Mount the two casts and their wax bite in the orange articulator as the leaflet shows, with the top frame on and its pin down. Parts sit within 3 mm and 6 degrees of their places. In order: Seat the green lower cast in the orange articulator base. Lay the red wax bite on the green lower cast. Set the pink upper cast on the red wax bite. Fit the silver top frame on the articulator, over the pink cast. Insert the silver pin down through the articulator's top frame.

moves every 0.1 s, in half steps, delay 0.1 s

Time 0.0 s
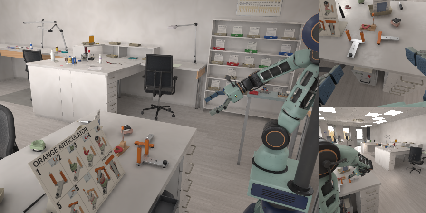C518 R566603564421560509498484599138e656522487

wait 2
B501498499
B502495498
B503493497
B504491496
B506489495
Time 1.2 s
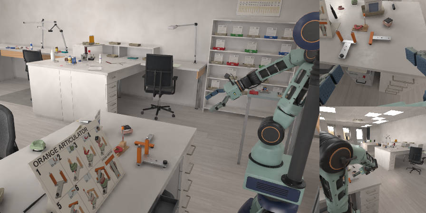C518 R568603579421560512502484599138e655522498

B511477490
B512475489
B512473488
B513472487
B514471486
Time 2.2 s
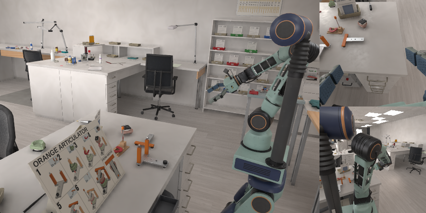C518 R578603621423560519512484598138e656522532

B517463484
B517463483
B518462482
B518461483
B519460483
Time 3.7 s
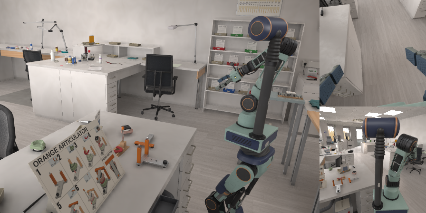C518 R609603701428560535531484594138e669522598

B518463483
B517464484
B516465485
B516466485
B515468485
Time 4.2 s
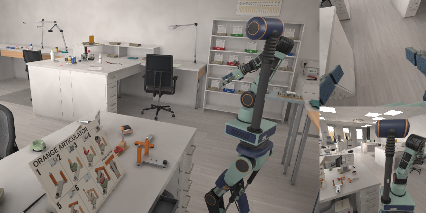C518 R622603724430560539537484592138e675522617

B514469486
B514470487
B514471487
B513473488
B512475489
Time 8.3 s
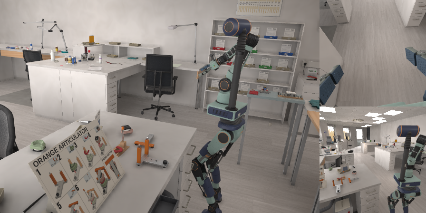C518 R590603811425560527521484596138e661522713

B563483537
B564482538
B566482539
B568482541
B569482541
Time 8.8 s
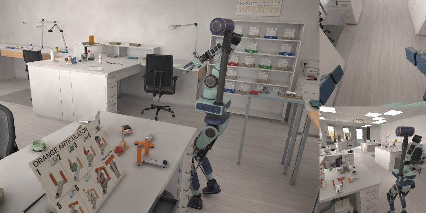C518 R549603833421560514505484599138e634522750

B569481541
B570481542
B571481543
B573481543
B573481543
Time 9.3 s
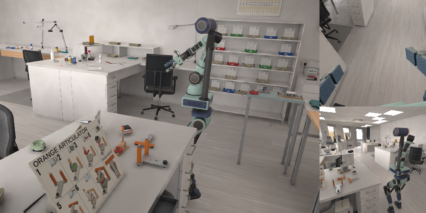C518 R507603848420560501489484598138e604522780

B573481543
B572481543
B572480543
B572480543
B571481542
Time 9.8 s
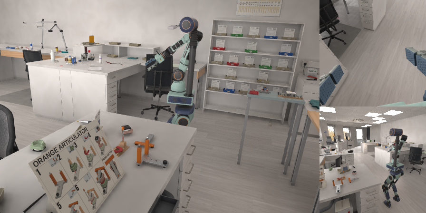C518 R461603856421560488473484595138e568522804

B571481542
B570481541
B569482541
B566482540
B565483539
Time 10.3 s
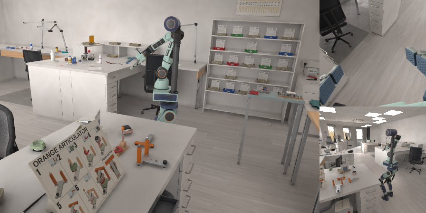C518 R417603856424560475458484589138e531522822

B564483538
B563483537
B560483536
B557484534
B555485533
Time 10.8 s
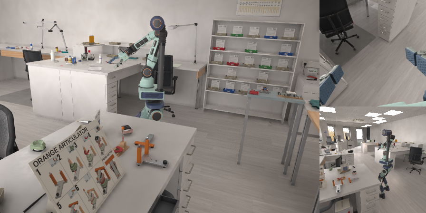C518 R378603850428560465446484583138e495522833

B553485532
B551486530
B548487528
B545487527
B542488525
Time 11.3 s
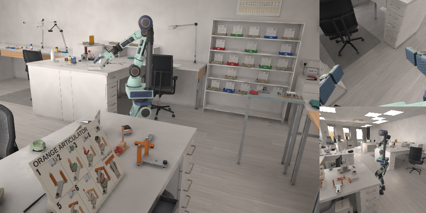C518 R347603842433560457437484576138e466522838

B538489523
B536490522
B533490520
B529491517
B525492515
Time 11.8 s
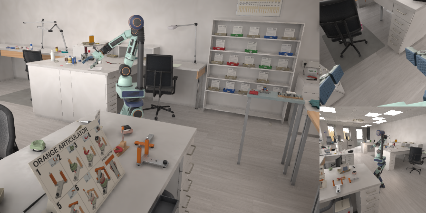C518 R326603834436560452431484571138e445522839

B522494513
B519495511
B515495509
B512496507
B508498505
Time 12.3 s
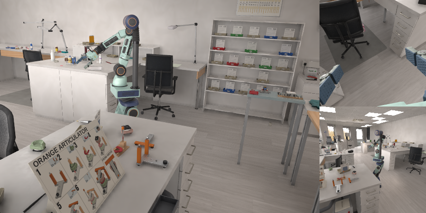C518 R316603829438560449428484568138e434522840

B504499503
hold
hold
hold
hold
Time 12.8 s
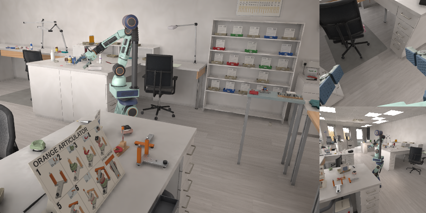C518 R315603829439560449428484567138e433522840

B501499501
B503498506
B507495512
B512492519
B517489526
B520487533
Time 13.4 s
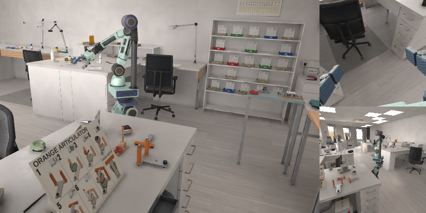C518 R311603825441560446425483564138e427522842

B524484540
B527482545
B531480550
B534478556
B538477562
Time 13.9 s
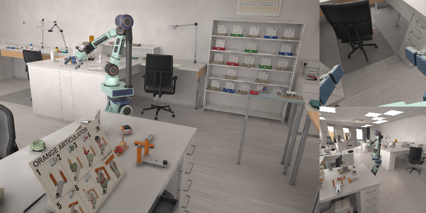C518 R295603810451560437415483551138e405522846

B541475566
B543473569
B545472572
B547472576
B549471579
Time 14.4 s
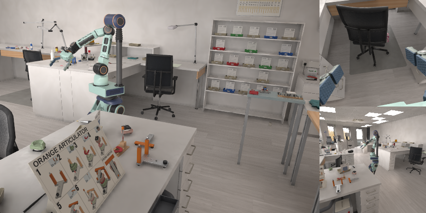C518 R276603782469560426405484527138e372522845

B551470581
B552469582
B552469584
B552469584
B552469584
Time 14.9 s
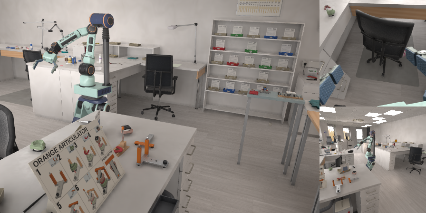C518 R264603743493560420401484496138e336522833

B552469583
B551470581
B549470578
B547471576
B545473573
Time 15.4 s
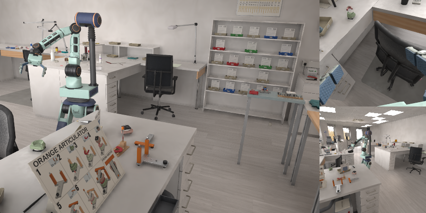C518 R265603703518560422407484466138e306522811

B543474570
B540475565
B537476561
B534479555
B531481550
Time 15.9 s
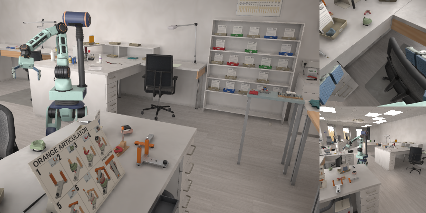C518 R274603672537560429419484444138e287522788

B527482545
B523484538
B519487532
B515490526
B512492519
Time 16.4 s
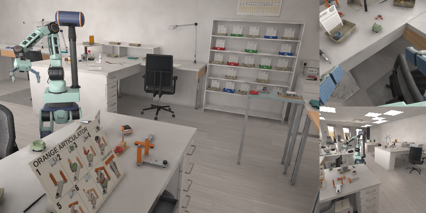C518 R284603655547560436429484432138e280522772

B508495512
B503498505
hold
hold
hold
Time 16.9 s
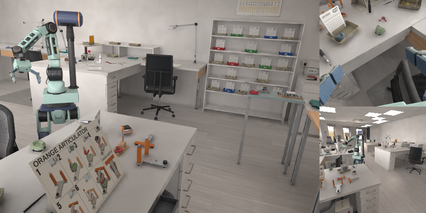C518 R286603652549560437431484430138e279522770

hold
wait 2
R500500494500498504500
R503498482498496510500
R508494466495492516500
R514488449491490524500e499492470
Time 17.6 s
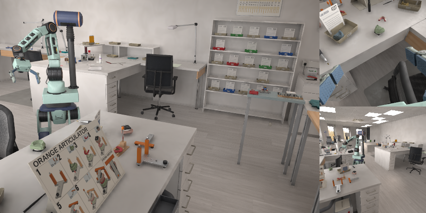C518 R287602648547562438434478428138e279521767

R523482433489486532500e500492464
R538474420484482537500e504490456
R558462405478478541500e510490448
R587446392470474543500e519490441
R618432379464474540500
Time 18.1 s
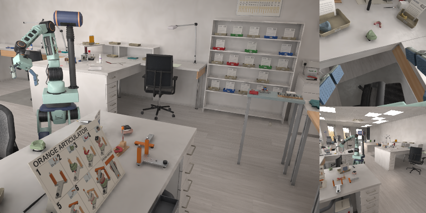C518 R301593624537566434463446425138e282518753

R622434377467490525500
R597456384476510501500
R569480391485526483500
R555502392491532474500e558510417
R553522396495534470500e550518408
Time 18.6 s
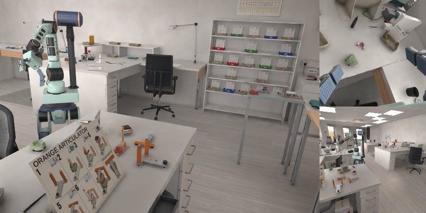C518 R326585592528553420456433440138e298518731

R541544400499536468500e540524404
R536562410506538466500e535532401
R528582419512540464500e527538401
R521594429514542463500e516544403
R513608443518544463500e504550406
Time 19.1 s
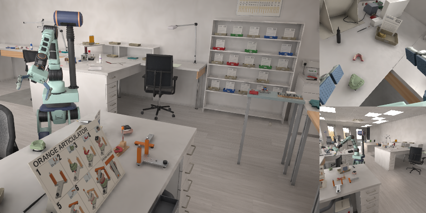C518 R336604569515553417420457458138e307527704

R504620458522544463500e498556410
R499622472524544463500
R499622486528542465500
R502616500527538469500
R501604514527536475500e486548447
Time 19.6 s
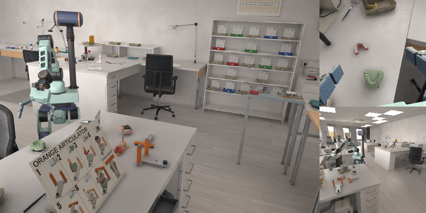C518 R337637563503570428401494490138e306543683

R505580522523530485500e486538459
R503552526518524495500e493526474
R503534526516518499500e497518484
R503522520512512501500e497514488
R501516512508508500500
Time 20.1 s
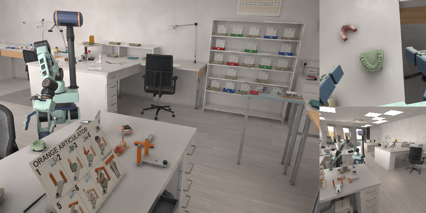C518 R338652569494581442401500511138e304550675

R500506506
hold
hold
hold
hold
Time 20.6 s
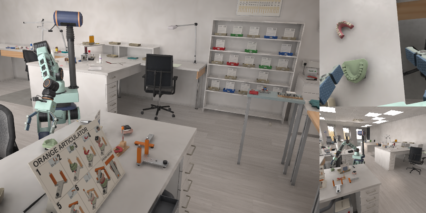C518 R338653570493582443401500513138e304550675

R526500509500502500460
R553500516
R573506519500504500500
R579514518500506500500
R568532503
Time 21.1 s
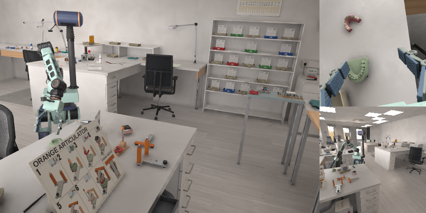C518 R352654574491582443401500516099e313553675

R545550486500504500500
R519550475500504500500
R505540476
R499526482
R497520486
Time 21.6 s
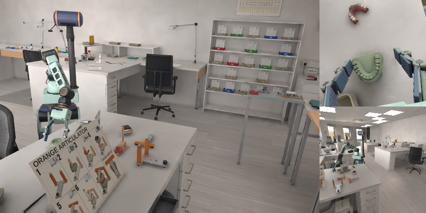C518 R358664569490582443402500518098e319564669

R495524488
R492526490
R494518494
hold
hold
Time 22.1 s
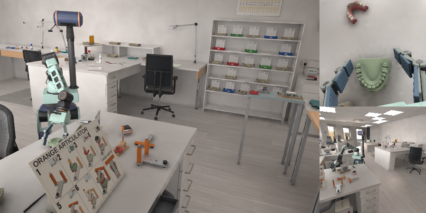C518 R358669567490582444402500518098e319567668

hold
R502480508500500500512
R503458516
R503438522
R505432526500504500500
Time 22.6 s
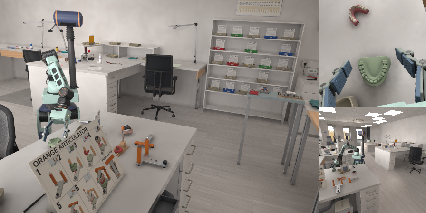C518 R358661570490582443402500518110e318561671

R510440535500514500500
R516460541502524500500
R518484537502524500500
R515500529500520502500
R507506516
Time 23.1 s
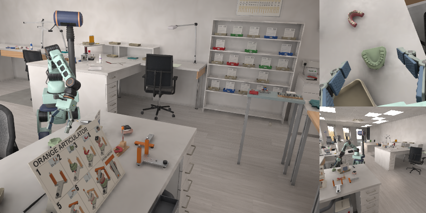C518 R362651579480582446406500535110e323556676

hold
hold
hold
R498522490500500500488
R493542480
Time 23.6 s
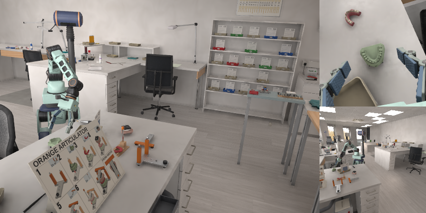C518 R362653579479582446407500536108e324557676

R489552473
R487548471
R491538476
R493528484
R495520488
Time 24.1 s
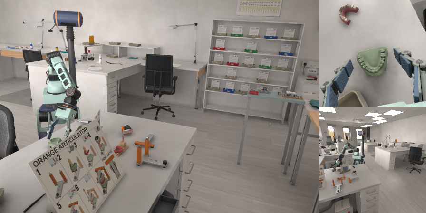C518 R360665573479582447407499536098e325566670

R495516488
R496514490500498498500
R496514492
R498508496
hold
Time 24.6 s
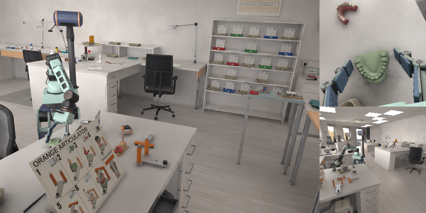C518 R358669570480582447407500536098e324569668

hold
R500500500500500502471
hold
R502500500500500500500
hold
R500500500
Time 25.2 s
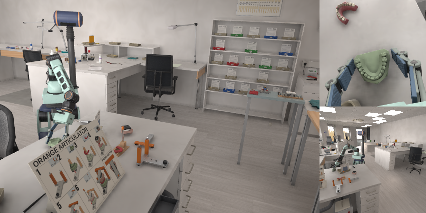C518 R359669570480582446406500535077e325569669

hold
R500496500
R500478500
R500454502
R496432510
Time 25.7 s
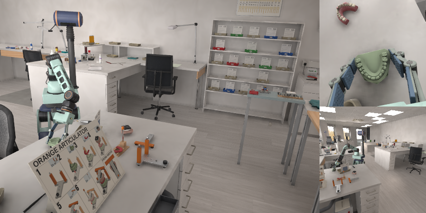C518 R359666570479582446406500535077e324567670

R491422524
R482422545500498500500
R475432567
R470440577
R470444581502498500500
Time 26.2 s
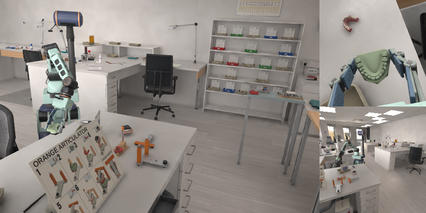C518 R354646582481582445406501534077e316546682

R470446583
R468448583502498500500
R472454577
R475460567
R482470551502500502500
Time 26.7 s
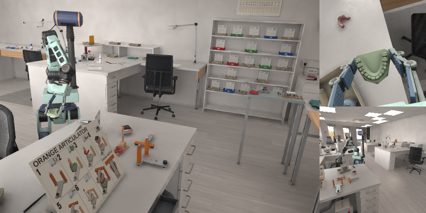C518 R346632604482582445405501532077e308529701

R488478536
R493490518
hold
hold
hold
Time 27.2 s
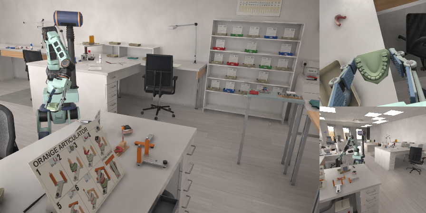C518 R344629610482582446405500531077e307527706

R500498500 B499501500
B497503502
B492508507
B487514512
B481520517
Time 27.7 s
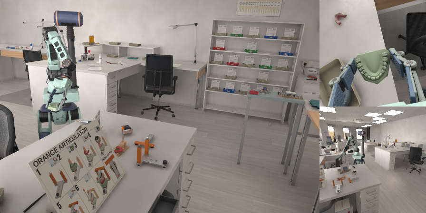C518 R347629613483582446405500530077e309527710

B477524521
B473528524
B470531527
B468533529
B467534530
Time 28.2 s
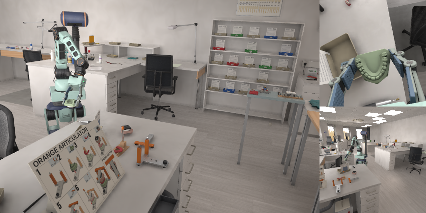C518 R368629638487582444402500522077e322527732

R500498502 B467534529
B468533528
B470531527
B473527524
B477523521
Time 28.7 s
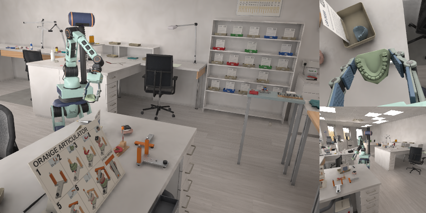C518 R390629670493582443401500511077e334527758

B482519517
B486515512
B492509507
B497503503
hold
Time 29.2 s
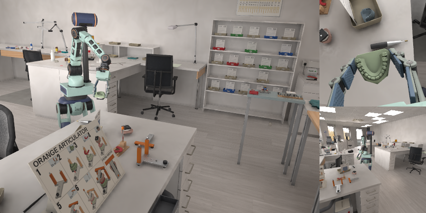C518 R398628686496582442400500506077e338527768

hold
hold
hold
hold
B500501501
B501504508
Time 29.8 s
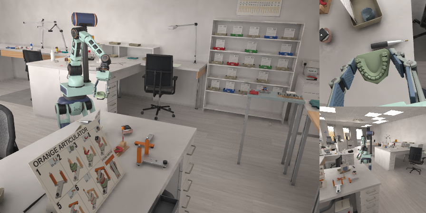C518 R398629685496582443400500506077e338527768

B503510519
B505516532
B507522544
B508527553
B508532560
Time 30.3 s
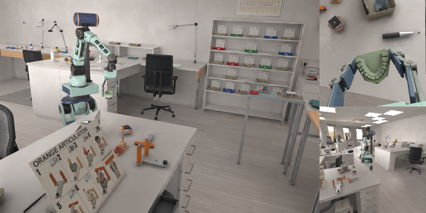C518 R419629699503582443400500495077e352527776

B508534565
B509535567
B509534567
B508533564
B508529558
